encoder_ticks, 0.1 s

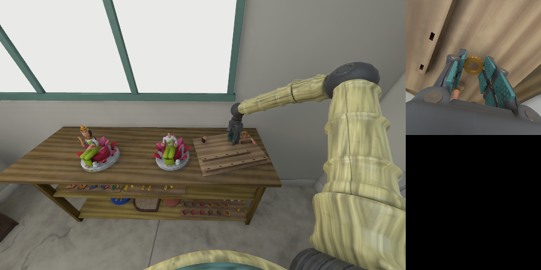R joints 122 46 27 88 -62 -55 -80, 791 -472 59, -1 0 -100, 98 18 0, 35. Torso joints 641. Base. Head -19 38. Camera 132 -31 702, 75 -25 -61, -32 -95 0
3431,2569,2350,3050,1348,1426,1143,35,641,0,0,2048,1834,2478

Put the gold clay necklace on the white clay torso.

3452,2534,2364,3078,1353,1413,1195,23,641,0,0,2048,1834,2478
